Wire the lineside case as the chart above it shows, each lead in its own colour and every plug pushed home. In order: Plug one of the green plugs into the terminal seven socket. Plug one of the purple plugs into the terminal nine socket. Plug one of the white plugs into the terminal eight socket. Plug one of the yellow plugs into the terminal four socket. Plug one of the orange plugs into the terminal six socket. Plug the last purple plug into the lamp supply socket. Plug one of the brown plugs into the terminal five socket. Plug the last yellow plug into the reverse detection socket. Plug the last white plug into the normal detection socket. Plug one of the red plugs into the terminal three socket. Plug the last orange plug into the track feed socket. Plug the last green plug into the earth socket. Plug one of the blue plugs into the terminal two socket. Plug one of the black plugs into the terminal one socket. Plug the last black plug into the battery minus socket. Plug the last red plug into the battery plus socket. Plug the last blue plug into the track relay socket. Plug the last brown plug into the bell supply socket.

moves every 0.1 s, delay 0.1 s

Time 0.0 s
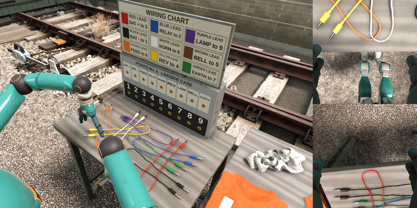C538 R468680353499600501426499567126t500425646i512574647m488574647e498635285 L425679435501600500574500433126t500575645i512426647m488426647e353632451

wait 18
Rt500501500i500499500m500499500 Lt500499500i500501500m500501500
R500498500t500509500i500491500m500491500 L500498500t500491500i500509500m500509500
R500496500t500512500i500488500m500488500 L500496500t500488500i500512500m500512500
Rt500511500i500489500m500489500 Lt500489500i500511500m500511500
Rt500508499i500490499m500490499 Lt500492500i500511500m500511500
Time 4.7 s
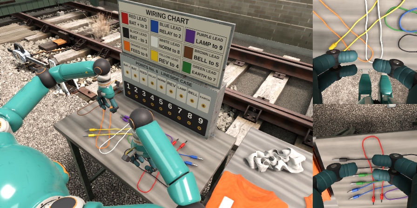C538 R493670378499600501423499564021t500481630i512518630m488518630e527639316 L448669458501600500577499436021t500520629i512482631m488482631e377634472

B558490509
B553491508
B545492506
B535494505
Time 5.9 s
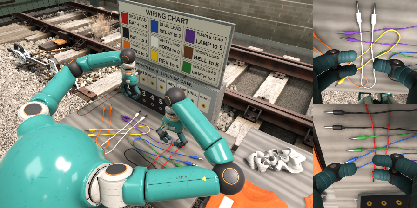C538 R516670402499600501421499562021t500480630i512518630m488518630e551639341 L468669480501600500579499438021t500520629i512481631m488481631e397634492

hold
R500501500500507500500e499494497
R500504500500516500500e498488493
R501509499500524500500e497483488
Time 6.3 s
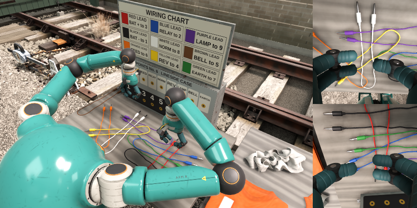C538 R516671402499600501429499571021t500480630i512518630m488518630e551636340 L468669480501600500579499438021t500520629i512481631m488481631e397634492

R502514498500530500500e498490487
R502520498501533500500e499499489
R503525498501534500500
R503529498500533500500
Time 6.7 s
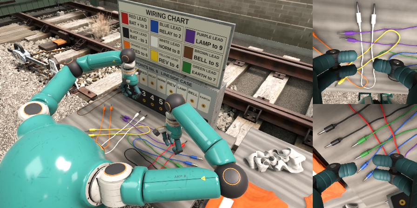C538 R517679401500600501471499596021t500480630i512518630m488518630e550634335 L468669480501600500579499438021t500520629i512481631m488481631e397634492

R503530498500533500500
R503530498501533500500
R503531498501533500500
R503530498501533500500
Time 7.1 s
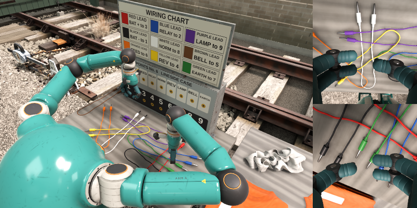C538 R518691400500600501514499599021t500480630i512518630m488518630e551637333 L468669480501600500579499438021t500520629i512481631m488481631e397634492

R502527498500532500500
R501520499500526500500
R500514500501519500500
R500507500500510500500
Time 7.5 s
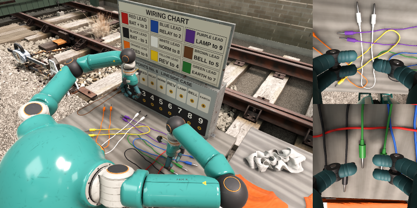C538 R519702399500600501555499584021t500480630i512518630m488518630e551641331 L468669480501600500579499438021t500520629i512481631m488481631e397634492

R500502500
hold
hold
R495510500500497500500t500502499i500499500m500499500
R490519501500495500500t500505498i500497499m500497499
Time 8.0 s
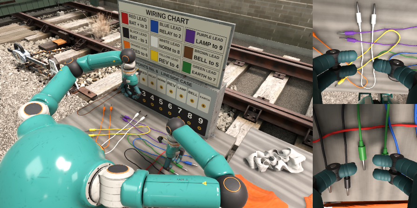C538 R518704399501600501559499581021t500480630i512518630m488518630e551643332 L468669480501600500579499438021t500520629i512481631m488481631e397634492

R491523501500496500500t500502499i500499500m500499500
R495522501500498499500t500500501
R498518500t500498501
R499512500t500502501i500496501m500496501
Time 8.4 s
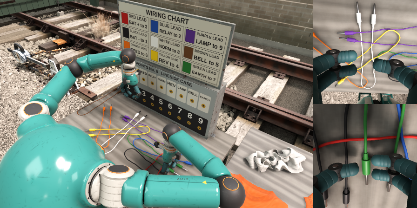C538 R515712400501600501555499584017t500483629i512517630m488517630e552648334 L468669480501600500579499438021t500520629i512481631m488481631e397634492

R500507500t500504500
Rt500505500i500495500m500495500
Rt500504500i500495500m500495500
Rt500499500i500495500m500499500
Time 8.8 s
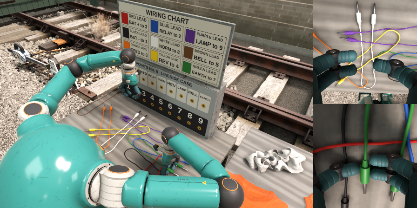C538 R515716400501600501554499584012t500485629i512513631m488514631e552650335 L468669480501600500579499438021t500520629i512481631m488481631e397634492

Ri500498500
Rt500509494i500493495m500491495
Rt500519488i500486491m500484491
Rt500524482i500481487m500479486
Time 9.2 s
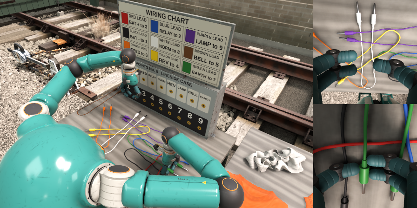C538 R515716400501600501555499584007t500486628i512510630m488511630e552650335 L468669480501600500579499438021t500520629i512481631m488481631e397634492

R500498500t500523483
R500494500501499500500
R500485501501494500500i500481488m500479487
R499477504500489500500
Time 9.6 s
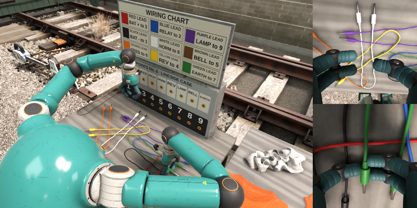C538 R515715400501600501554498584005t500488628i512509629m488511630e552649334 L468669480501600500579499438021t500520629i512481631m488481631e397634492

R499470513499481500500
R498466523499474501500
R497471533499471501500
R498478541499471500500
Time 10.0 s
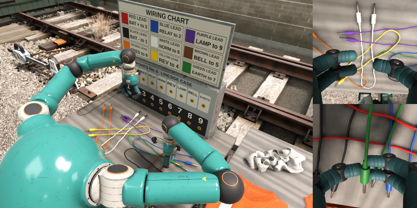C538 R514702405500600501529499596005t500488628i512509629m488511630e552645340 L468669480501600500579499438021t500520629i512481631m488481631e397634492

R498486545500472500500
R499492548500472500500
R500497549500473499500
R501501551500474500500
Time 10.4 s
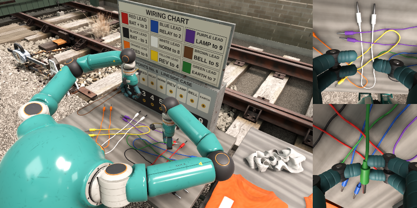C538 R514695427500600500480500598005t500488628i512509629m488511630e548648365 L468669480501600500579499438021t500520629i512481631m488481631e397634492

R503506550500474500500
R506509548500474500500
R509511547501473500500e483502534
R511514543501473499500e483501530
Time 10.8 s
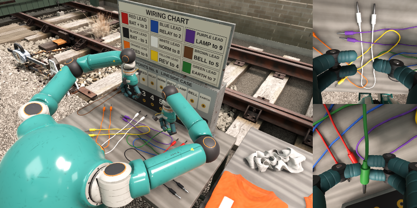C538 R515697447499600499448500585005t500488628i512509629m488511630e543650378 L468669480501600500579499438021t500520629i512481631m488481631e397634492

R512514532501478499500
R511511522501484500500
R507506511501491500500
hold
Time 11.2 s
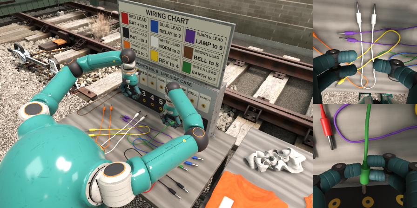C538 R520703462500600499423500563005t500488628i512509629m488511630e536651389 L468669480501600500579499438021t500520629i512481631m488481631e397634492

hold
hold
R505501503504496497500
R509501507507492494500
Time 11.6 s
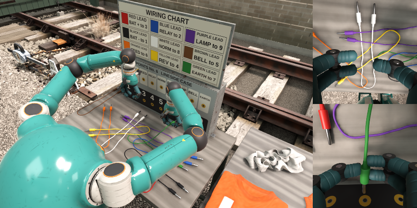C538 R520703462500600500421500561005t500488628i512509629m488511630e536651390 L468669480501600500579499438021t500520629i512481631m488481631e397634492

R509502508505494496500
R507502508
R507501509
R508499511
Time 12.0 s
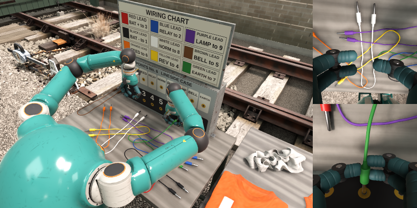C538 R524704466505600507416500555005t500488628i512509629m488511630e537651389 L468669480501600500579499438021t500520629i512481631m488481631e397634492

R509499512501500499500
R511499513502500498500
R511498514502500499500
R511497514
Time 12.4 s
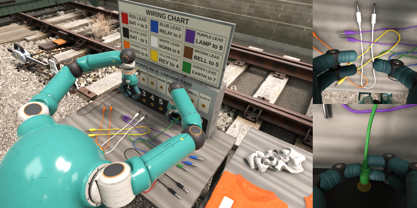C538 R527704470506600507416501554005t500488628i512509630m488511630e534651392 L467669480501600500579499438021t500520629i512481631m488481631e397634492

R508497510
hold
R503497504
R501497501
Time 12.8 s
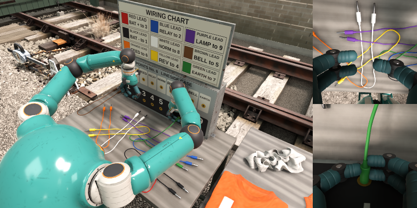C538 R528705472506599508416501554005t500488628i512509630m488511630e533651393 L467668480501600500578499438021t500520629i512481631m488481631e397634492

R500497499
R499497499
R499497499t500523483i500480487m500478486
hold
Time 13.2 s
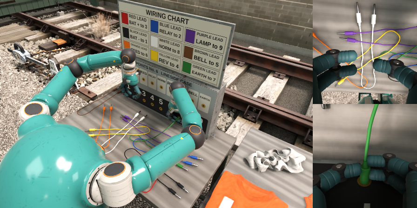C538 R528704471506599509416501555005t500488628i512509630m488511631e534651392 L468669481501600500579499438021t500520629i512481631m488481631e397634492

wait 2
Rt500521484i500481487m500480486 L488500501e486495502
R498496499t500511493i500492494m500490493 L475500502e472488503
R498494498499500500500t500497500i500504499m500502498 L461499504e459482502
R496490496499499500500t500492501i500509500m500507499 L451500505e450487501
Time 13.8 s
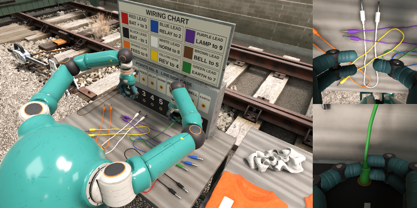C538 R528704471506599508416501555006t500488629i512510631m488512631e534651392 L461669481501600501578499438021t500520629i512481631m488481631e386629493

R491485494500493500500t500492501i500509499m500507499 L447500505
R485485493500487501500t500494501 L447500505499500501500
R473485496498479501500t500498500i500502500m500502500 L448500506
R460485500498474501500 L448500506
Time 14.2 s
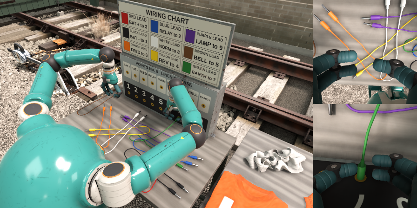C538 R524699469505600509411500546021t500480630i512518630m488518630e535649391 L440669483501600500578499438021t500520629i512481631m488481631e367628492

R451488505498473501500e487492516 L447499506
R448491508498474501500e481492522 L449499505
R446495510498476500500 L459500504
R446498512498478500500 L472500503
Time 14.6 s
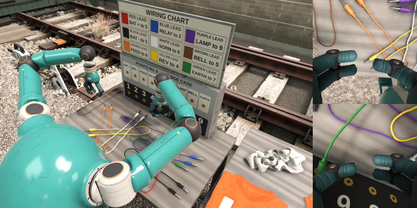C538 R504693471501600507400500507022t500480629i512518630m488519630e529645397 L417669486501600500578500438021t500520629i512481631m488481631e344626484

R447502513498478500500 L486500502
R448503514498478500500 L496500501
R449506515498477500500
R450509515498475500500
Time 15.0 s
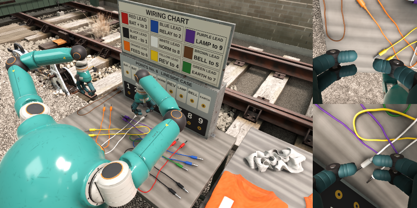C538 R480693476499600504404500473022t500480629i512518630m488519630e516645409 L409669487500600500578500438021t500520629i512481631m488481631e336625479

R453514514499473500500
R459517512499472500500e463502516
R473517508499476500500
R486514505499482500500
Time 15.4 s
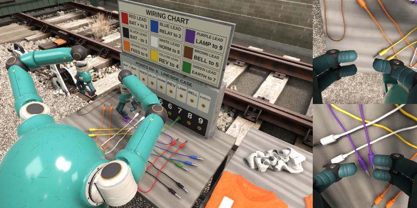C538 R459699482499600500423499437022t500480629i512518630m488519630e498647418 L409669487500600500578500438021t500520629i512481631m488481631e336625479

R496509502499490500500
hold
hold
hold
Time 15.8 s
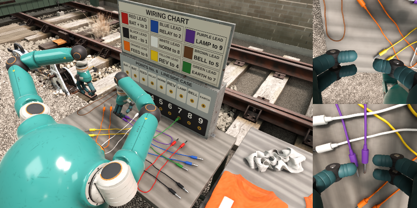C538 R456703483499600499435498424022t500480629i512518630m488519630e493648419 L409669487500600500578500438021t500520629i512481631m488481631e336625479

R500509497504503493500
R499518495507506488500
R499521495506506490500
R500520497504504494500
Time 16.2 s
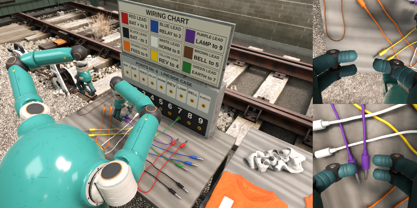C538 R456708482510599505431511428022t500480629i512518630m488519630e494649419 L409669487500600500578500438021t500520629i512481631m488481631e336625479

R500517499
R500511500500500499500t500505500i500496500m500496500
R500505500t500506500
Ri500495500m500496500
